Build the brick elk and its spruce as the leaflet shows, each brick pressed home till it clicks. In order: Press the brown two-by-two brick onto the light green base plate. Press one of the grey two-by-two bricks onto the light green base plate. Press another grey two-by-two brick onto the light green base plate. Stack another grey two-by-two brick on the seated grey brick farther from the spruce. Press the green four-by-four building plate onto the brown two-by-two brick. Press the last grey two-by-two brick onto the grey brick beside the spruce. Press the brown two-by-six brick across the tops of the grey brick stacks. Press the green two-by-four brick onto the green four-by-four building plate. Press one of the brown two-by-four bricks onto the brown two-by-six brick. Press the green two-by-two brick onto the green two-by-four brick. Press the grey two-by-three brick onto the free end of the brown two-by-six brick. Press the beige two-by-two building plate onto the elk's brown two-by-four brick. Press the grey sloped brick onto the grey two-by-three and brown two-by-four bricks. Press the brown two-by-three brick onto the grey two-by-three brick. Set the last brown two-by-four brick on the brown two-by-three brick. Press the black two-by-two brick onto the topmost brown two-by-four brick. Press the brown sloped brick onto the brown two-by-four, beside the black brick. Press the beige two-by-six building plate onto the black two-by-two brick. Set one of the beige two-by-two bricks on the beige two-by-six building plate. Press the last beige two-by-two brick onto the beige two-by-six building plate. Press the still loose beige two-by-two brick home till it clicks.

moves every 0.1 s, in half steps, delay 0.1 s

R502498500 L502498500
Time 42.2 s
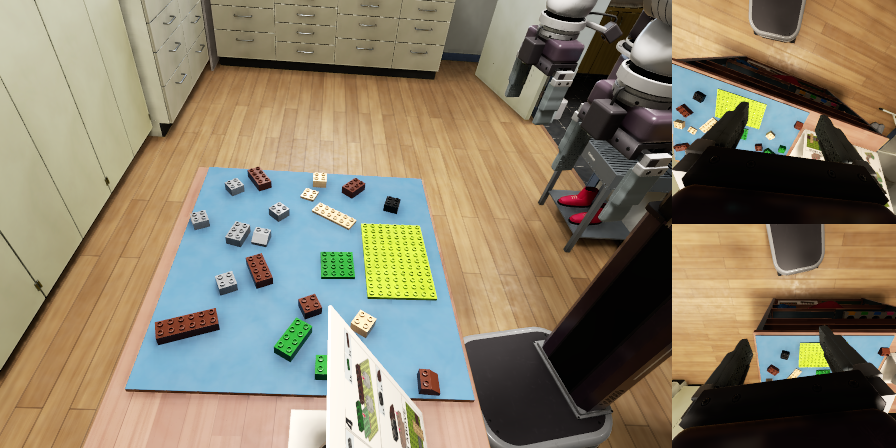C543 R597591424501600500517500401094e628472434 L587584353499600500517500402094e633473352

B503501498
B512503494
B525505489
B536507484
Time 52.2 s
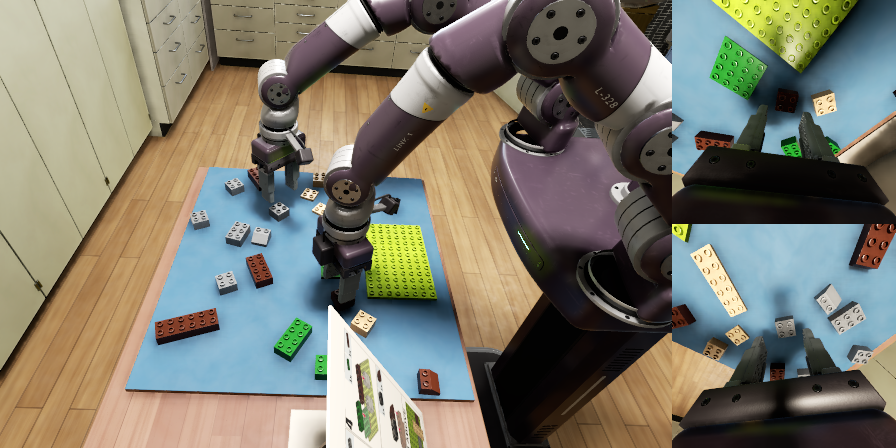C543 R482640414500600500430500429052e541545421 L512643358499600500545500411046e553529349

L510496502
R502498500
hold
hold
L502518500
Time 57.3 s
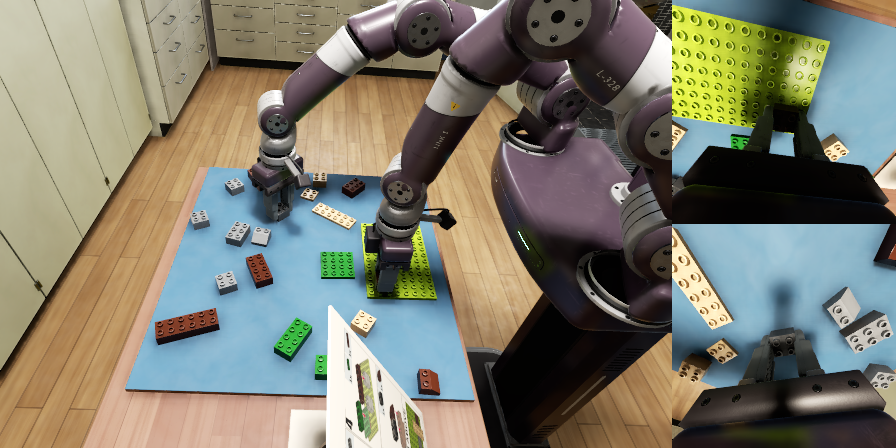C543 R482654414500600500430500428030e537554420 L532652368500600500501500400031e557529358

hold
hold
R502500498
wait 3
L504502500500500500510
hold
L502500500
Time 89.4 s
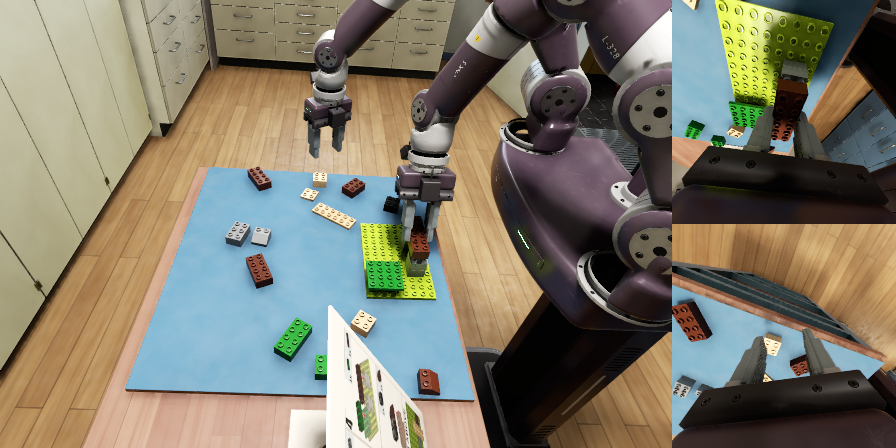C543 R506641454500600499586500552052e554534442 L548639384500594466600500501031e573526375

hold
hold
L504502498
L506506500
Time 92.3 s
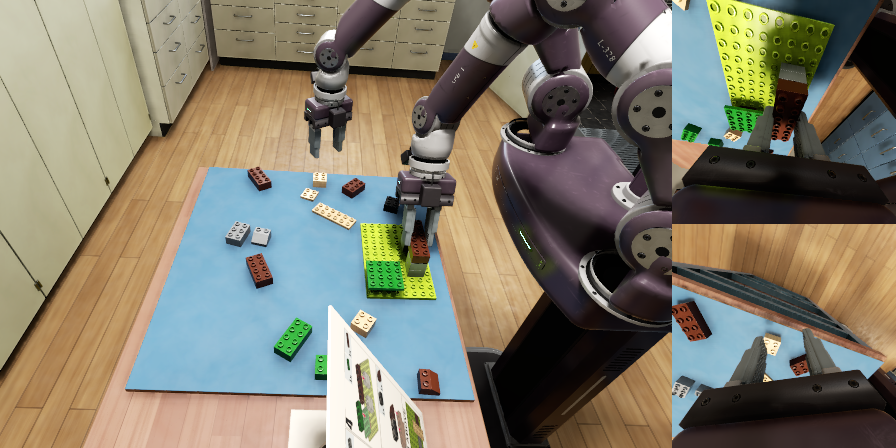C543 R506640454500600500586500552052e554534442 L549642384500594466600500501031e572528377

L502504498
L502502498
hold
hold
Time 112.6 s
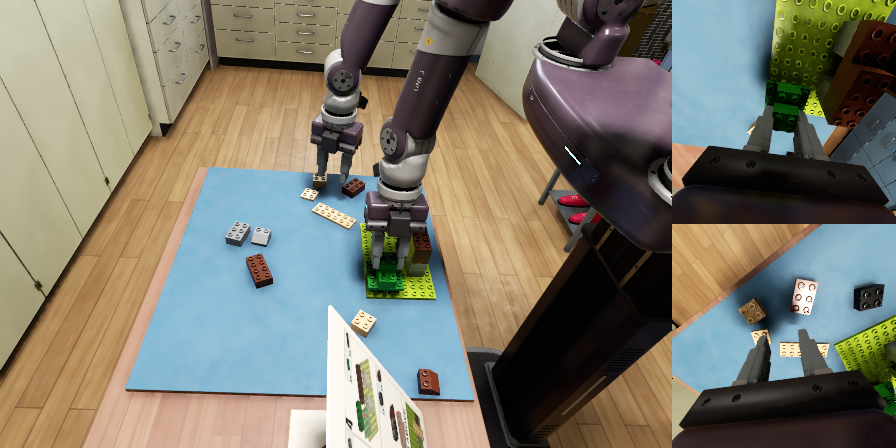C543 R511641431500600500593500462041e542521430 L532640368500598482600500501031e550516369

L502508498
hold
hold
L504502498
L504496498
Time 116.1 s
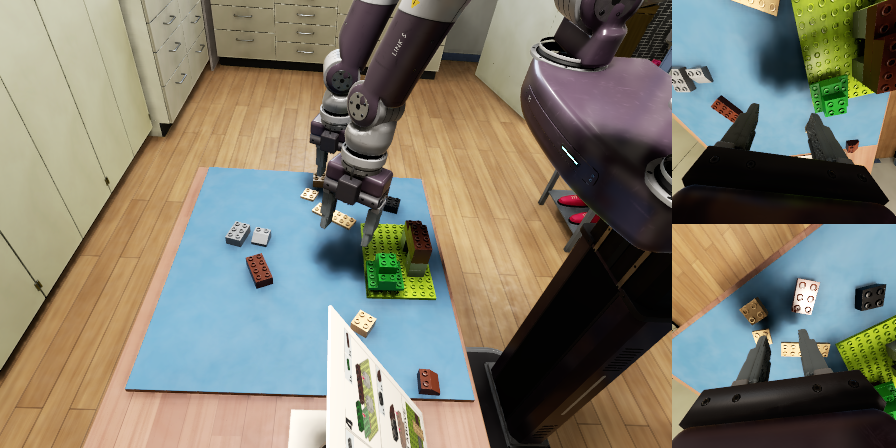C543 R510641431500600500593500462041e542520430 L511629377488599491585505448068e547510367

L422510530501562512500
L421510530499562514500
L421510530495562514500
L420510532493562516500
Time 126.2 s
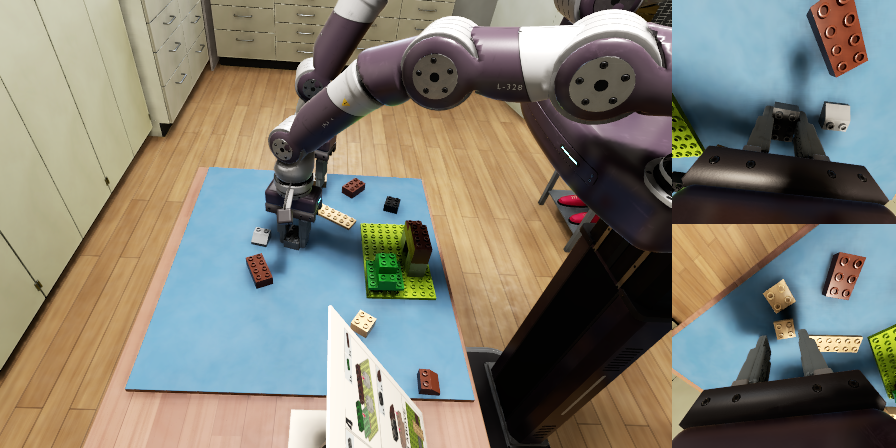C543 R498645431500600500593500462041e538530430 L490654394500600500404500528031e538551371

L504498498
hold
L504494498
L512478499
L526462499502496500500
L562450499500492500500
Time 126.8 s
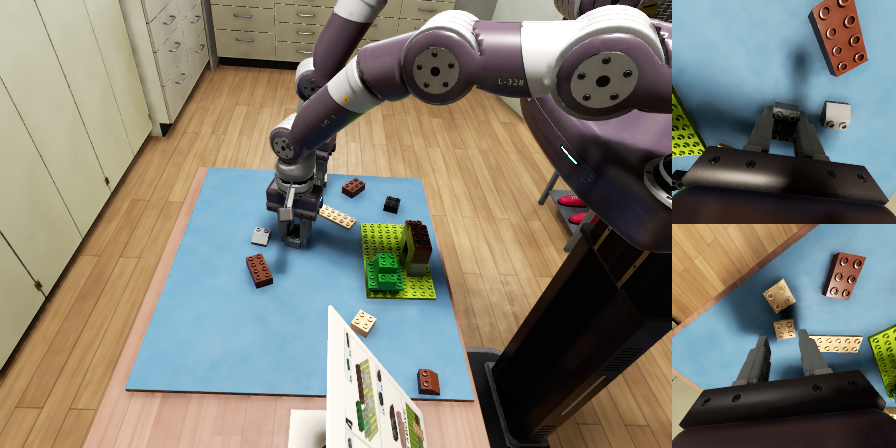C543 R498645431500600500593500462041e538530430 L492651394500600500404500528031e538543372

L596446498500488500500
L612444501500484498500
L616448501500484498500
L614450499498484498500
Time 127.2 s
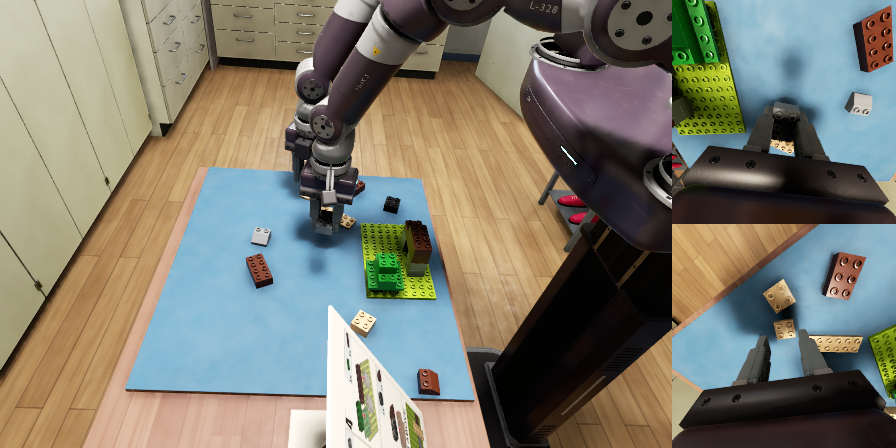C543 R498645431500600500593500462041e538530430 L511640395499600501402499518031e545520376

L612452499498482498500
L614456499500482496500
L614464499500484496500
L598492499500488498500
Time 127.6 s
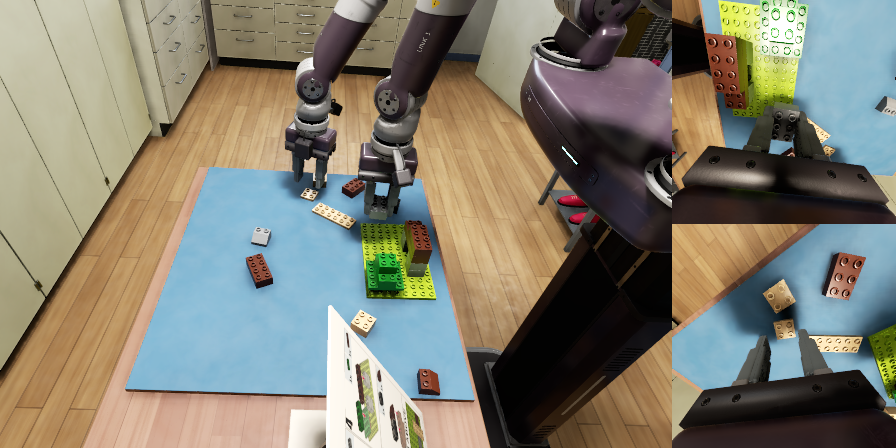C543 R498645431500600500593500462041e538530430 L536630395499600500400499505031e557505380

L574520499500490498500
L540528500
L514524499500498500500
hold
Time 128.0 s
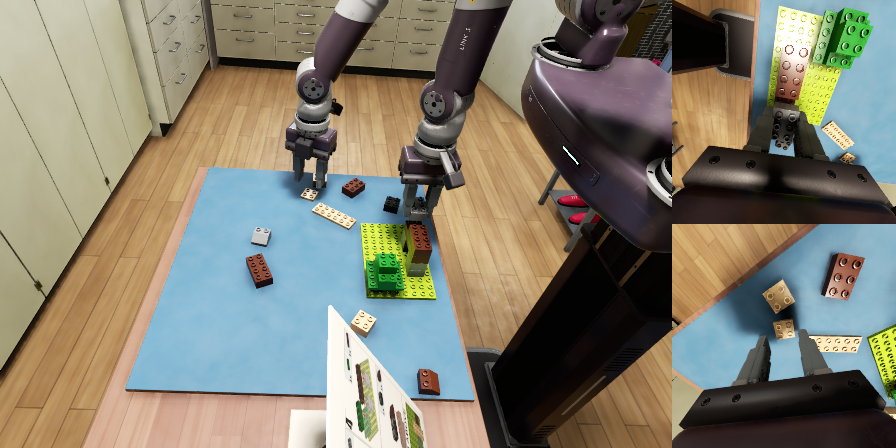C543 R498645431500600500593500462041e538530430 L548633395500600500400500499031e560507384

L502502498
hold
hold
R504514498 L502502494
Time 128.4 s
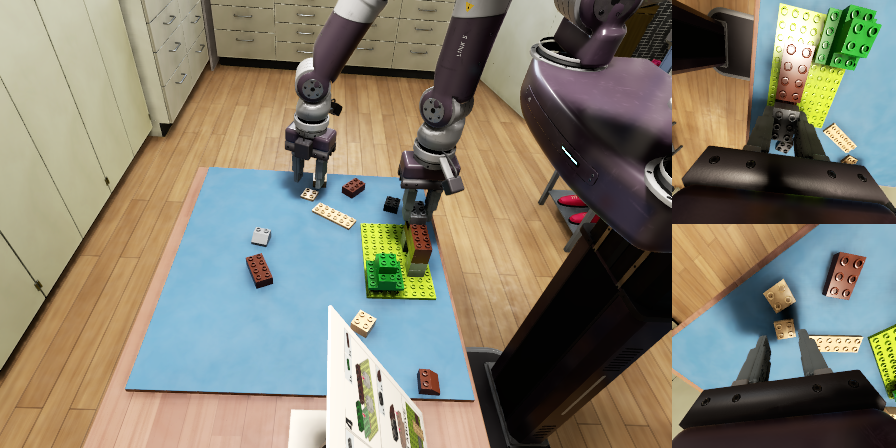C543 R498645431500600500593500462041e538530430 L549635395500600500400500499031e559509384

R504532498 L500508490
R502536500 L500508492
R500530500 L502506496
R502522498 L502504496
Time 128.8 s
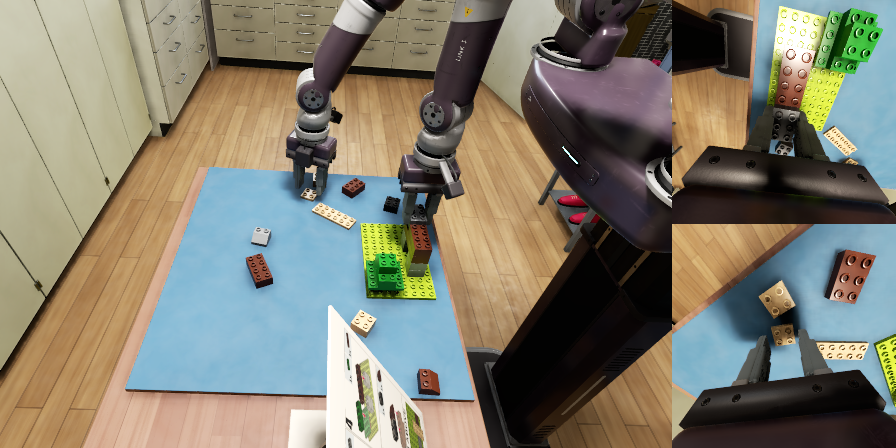C543 R498652431500600500593500462041e537537430 L548636394500600500400500499031e559510384

R504514498 L502506498
R502506498 L502510498
R502504498500500500460 L502514498
L502518498
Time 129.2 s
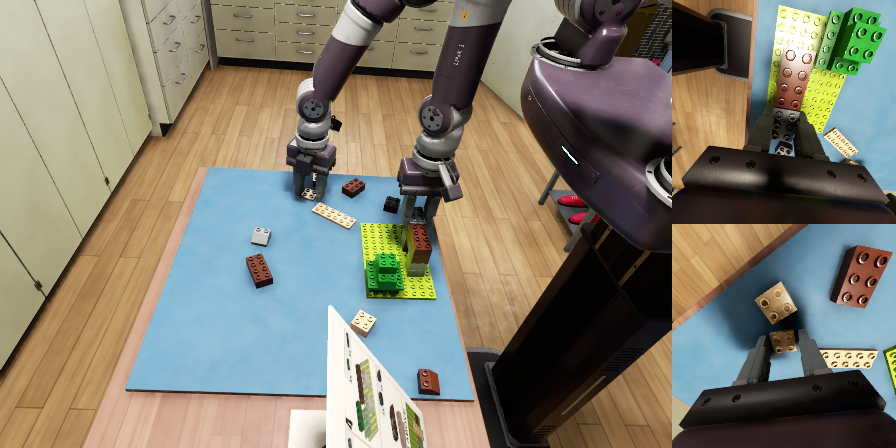C543 R498655431500600500593500462041e537539430 L548638394500600500400500499031e558511384

L502518498
L502510498
L504502498
R500498500 L504500498
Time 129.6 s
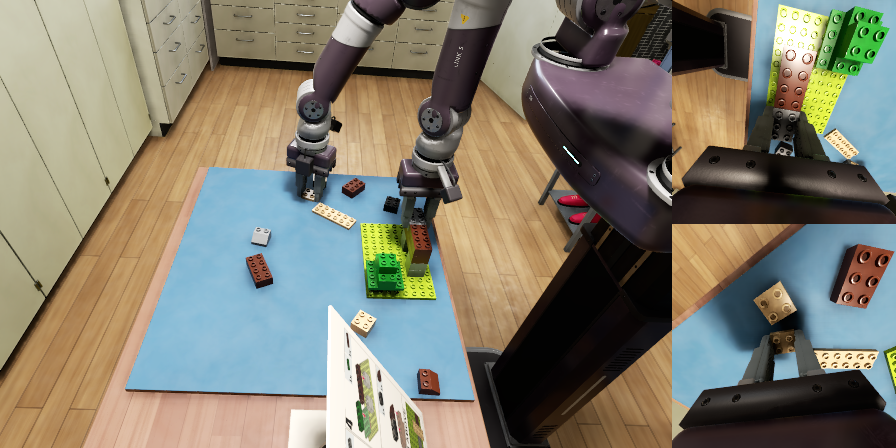C543 R498655431500600500593500462031e536539430 L548638394500600500400500499031e558512385

hold
hold
hold
hold
L502500498500498500510
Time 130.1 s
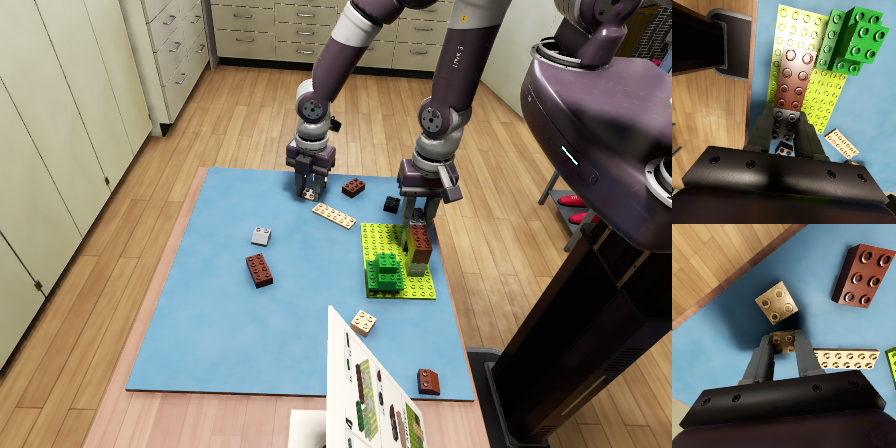C543 R498655431500600500593500462031e536539430 L549638394500600500400500499031e558512385

hold
hold
hold
L502488498
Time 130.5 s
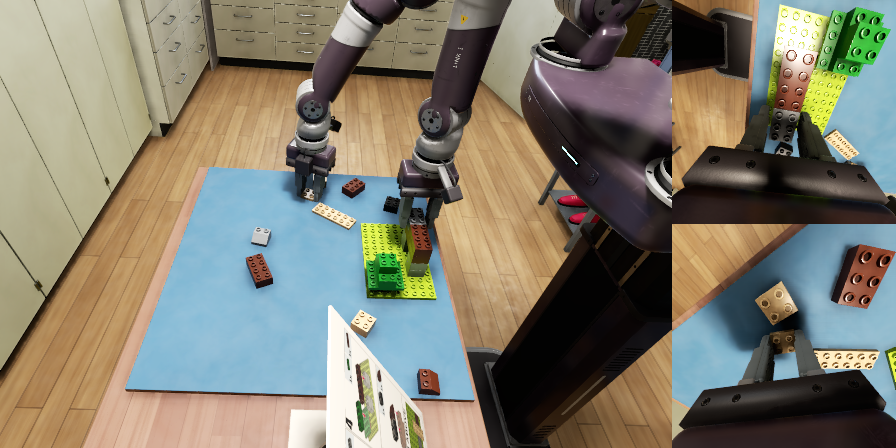C543 R498655431500600500593500462031e536539430 L549638394500600500400500498041e558512385

L502468498
R506488494 L489450485500496500500
R513470487500498502500 L466444462500490500500
R532458465500494500500 L447460439500486500511
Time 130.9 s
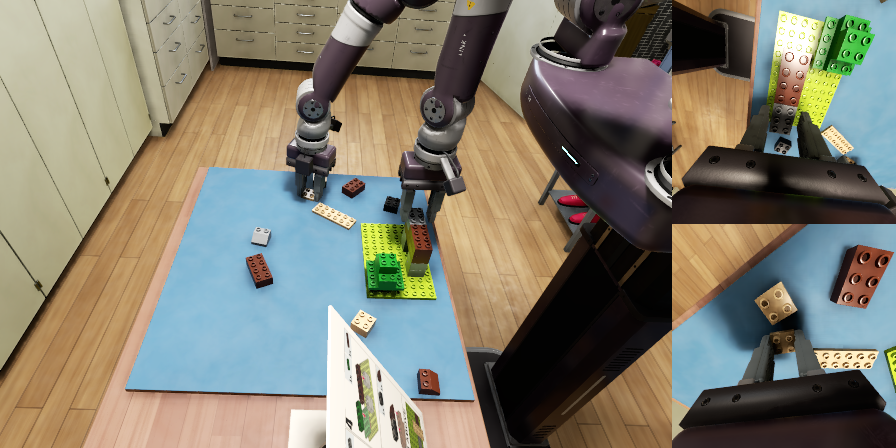C543 R499655431500600500593500462031e537538430 L547632393500600500400500497041e559506382

R557452437500488498500 L431490427500484500500
R576452419500484500500 L426514420500480500500
R582456414500484500500 L424524420500480500500
R584458414500482498500 L424526420498480502500
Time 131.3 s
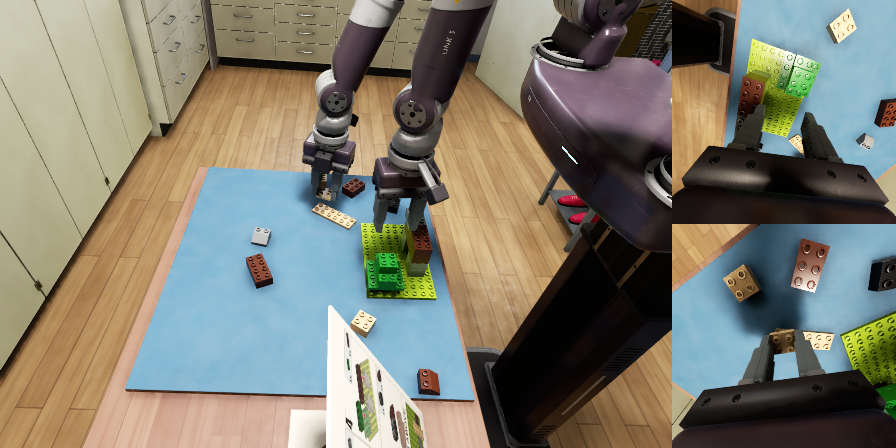C543 R511644417499600500596501471031e544521419 L531630376501600501402501483052e547505365

R584458416498480496500 L424526420498480502500
R584458416498480498500 L424526422498480502500
R584458414498482498500 L424526422498480502500
R584460414500482498500 L429524427500482502500
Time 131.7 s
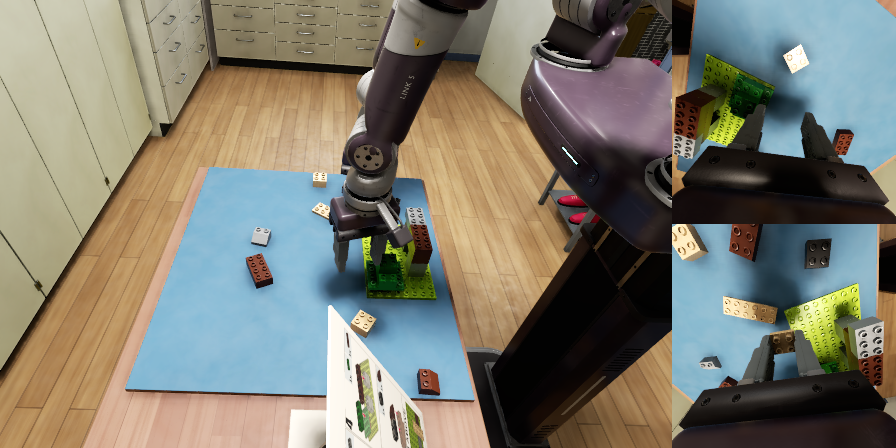C543 R529635399499600500599501485031e554510406 L514635359501600500405501468052e538514351

R584460416500482498500 L439520435500486502500
R580472422498484498500 L454516450498490502500
R569494433498488498500 L471510471498494502500
R548512454498492498500 L487504487
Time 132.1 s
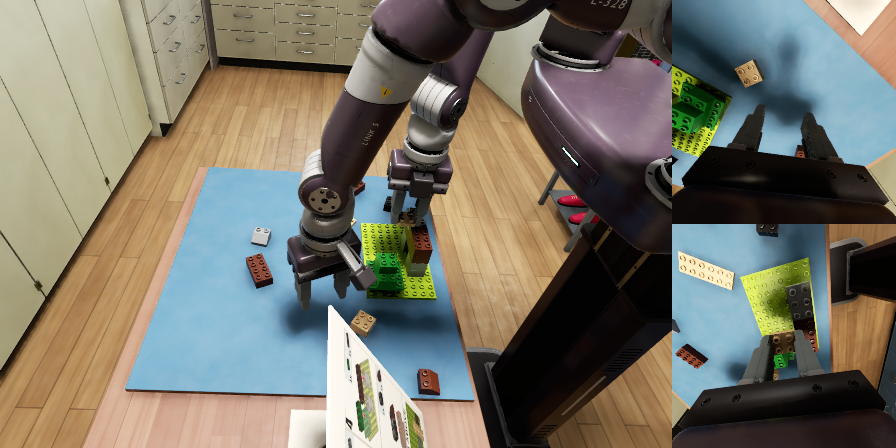C543 R545628381499600501600501497031e566504394 L502640346501600501409501459052e534520343

R523518479
R508516494498498498500
hold
hold
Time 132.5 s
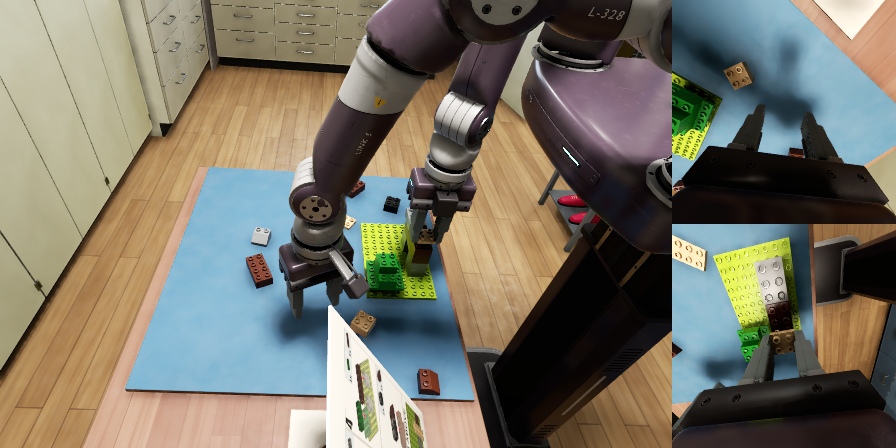C543 R550631377500600500600500500031e566507391 L501640345500600500409500459052e534521342

hold
hold
hold
R502498502 L502500504
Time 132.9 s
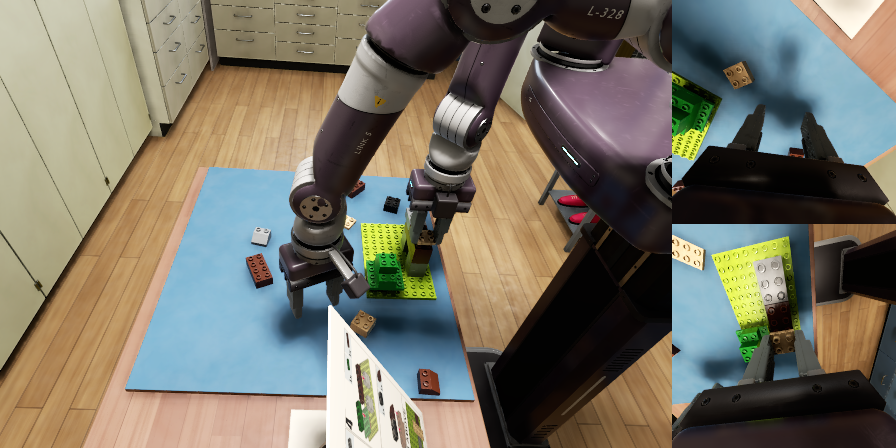C543 R550631377500600500600500500031e566507391 L501640346500600500409500459052e534520342

R502498504
hold
hold
hold
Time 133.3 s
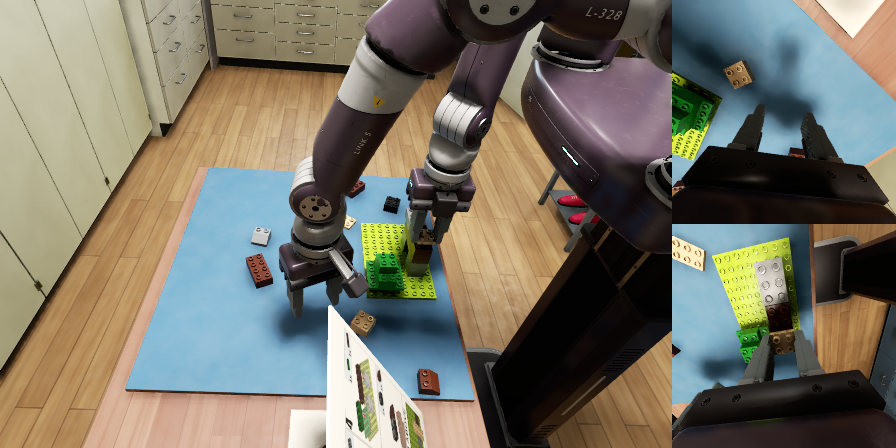C543 R550631377500600500600500500031e566507391 L501640346500600500409500459052e534521343

R502506500
R500512502
R500510502
R502508502
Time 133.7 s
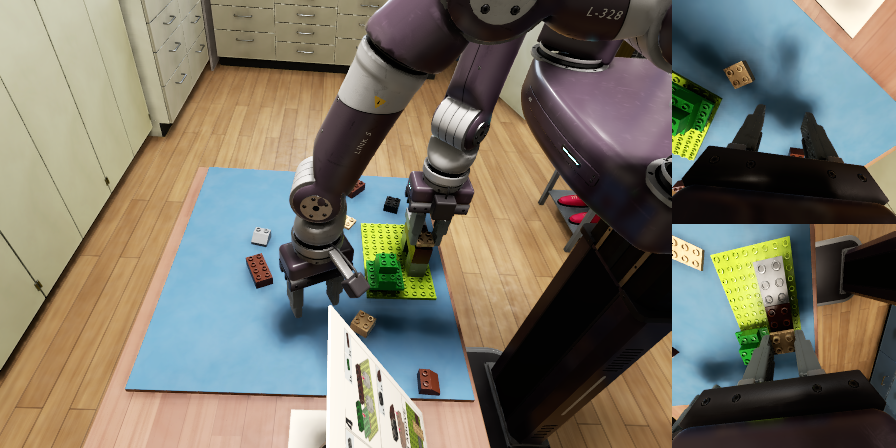C543 R549633377500600500600500500031e565509391 L501640346500600500409500459052e534521343

R504510502 L502498502
R504514500
R504518500
R504518500
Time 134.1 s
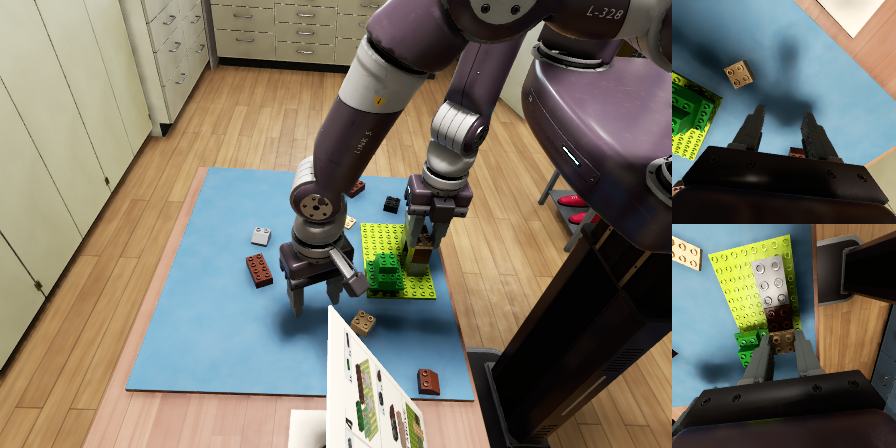C543 R549634377500600500600500500031e565510390 L501640346500600500409500459052e534521343

R504510502
R504502502
hold
hold
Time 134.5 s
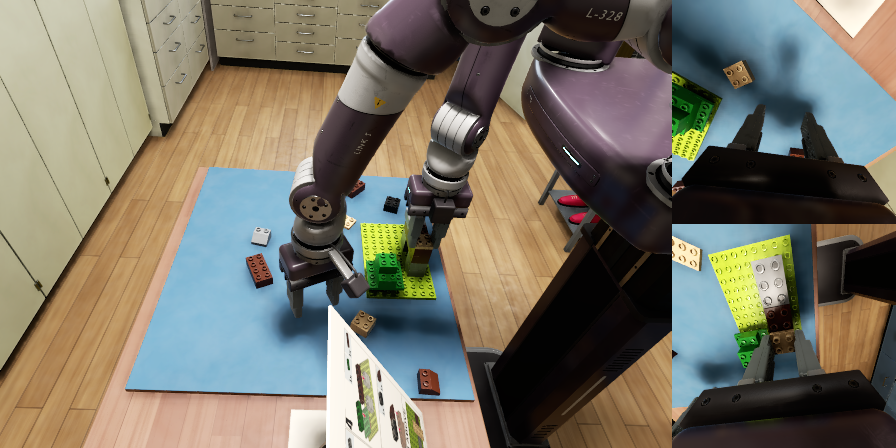C543 R549634377500600500600500500031e565510390 L500641346500600500409500459052e534521343

hold
hold
R504500500500500500510
hold
hold
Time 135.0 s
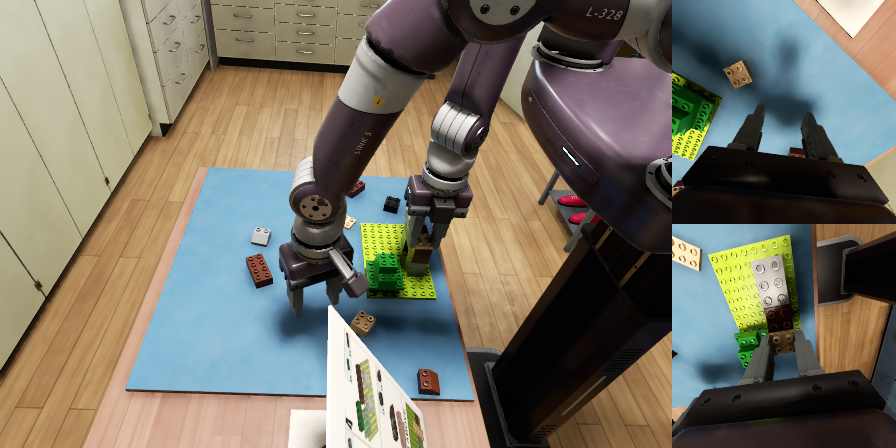C543 R550635377500600500600500500041e565510390 L501640346500600500409500459052e534521343

R502500502
R502496502
R498476502498502500500
R488456503498502500511
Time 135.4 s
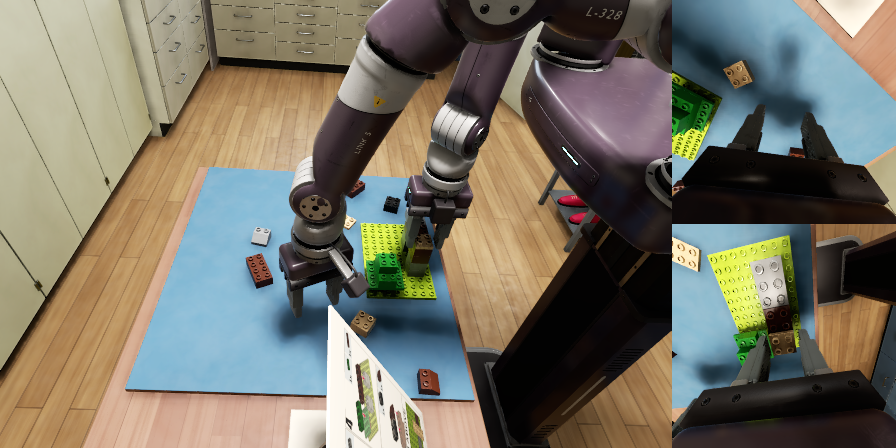C543 R550634378500600500600500500041e566508391 L501640346500600500409500459052e534521343

R453458514498504500500
R413472524496508500500
R391498529494508500500
R385520529492510500500
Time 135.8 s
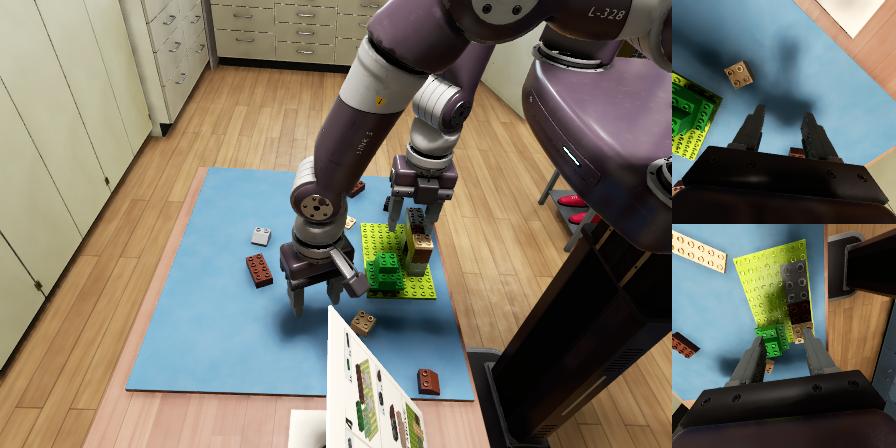C543 R536627381500600497600500496052e559506399 L501640346500600500409500459052e534521343

R385530529492510502500
R387532529492510502500
R387532529492510504500
R387532529492512504500
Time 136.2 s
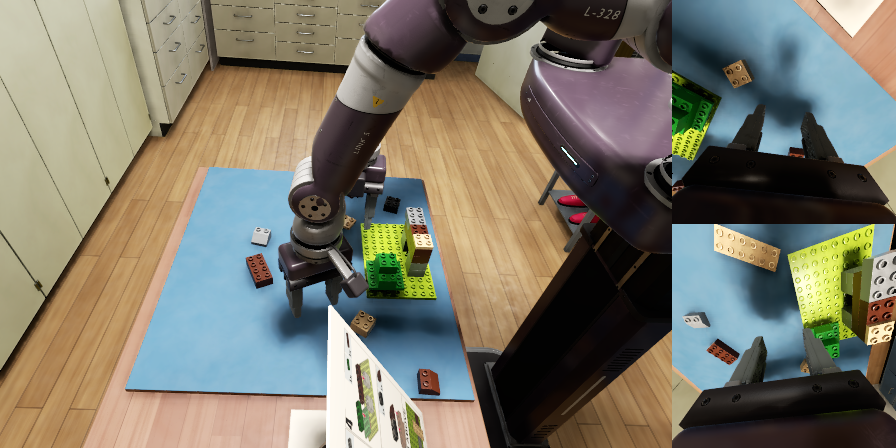C543 R510633386501600490599498488052e545520406 L500640346500600500409500459052e534521343

R387532529494510504500
R387532529494510506500
R399530525494508506500
R419524520496506504500
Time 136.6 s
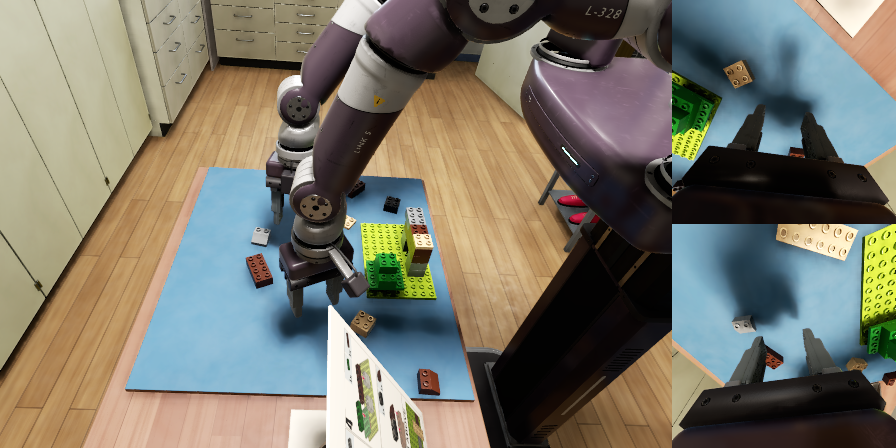C543 R485641392498599485598499481052e536538413 L500640346500600500409500459052e534520343

R447516514498504504500
R472508509500504504500
R490502504
hold
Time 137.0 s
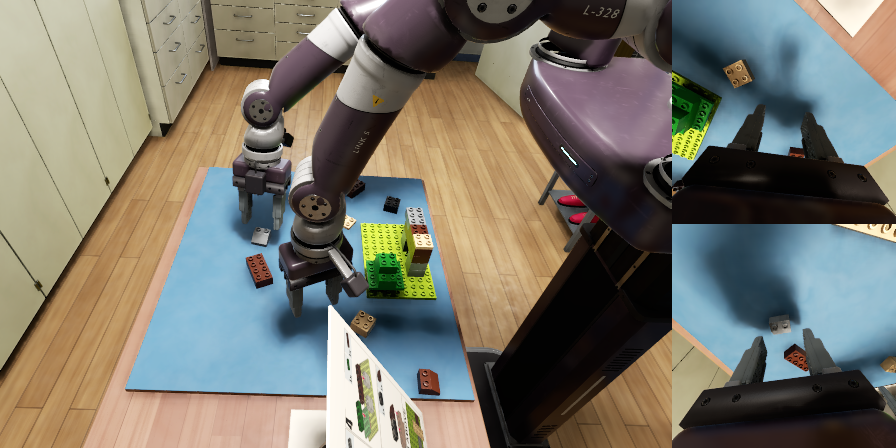C543 R475644395497599483598500479052e534547415 L500640346500600500409500459052e534520343

hold
hold
R502518500
R502534502500502500500
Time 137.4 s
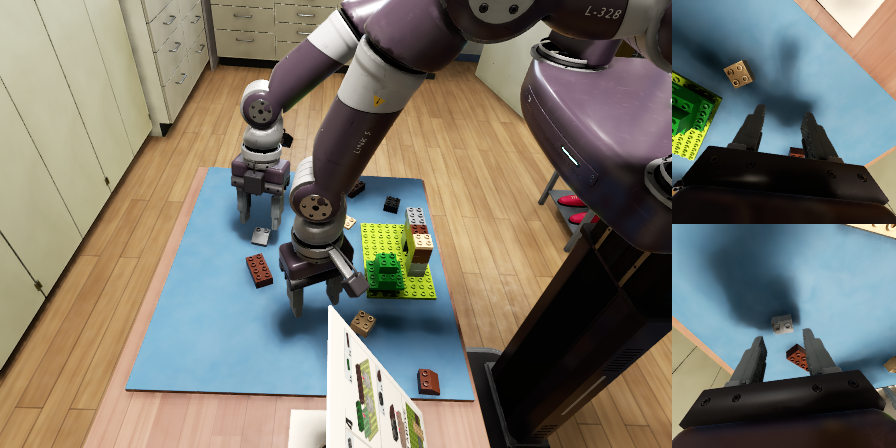C543 R475644395496599483598501478052e534550415 L501640346500600500409500459052e534521343

R502538502
R504536500
R504526500
R502514500
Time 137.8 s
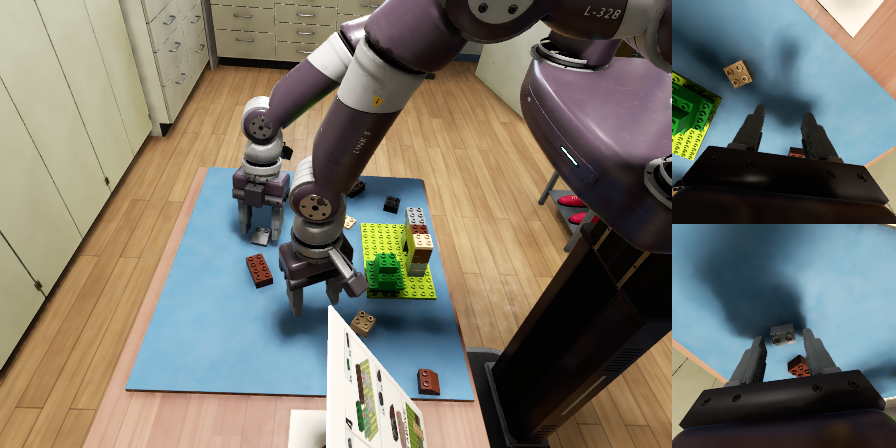C543 R475653395496599483597500477052e535559415 L501640346500600500409500459052e534520343

R502506500
hold
hold
R504496502500500500460
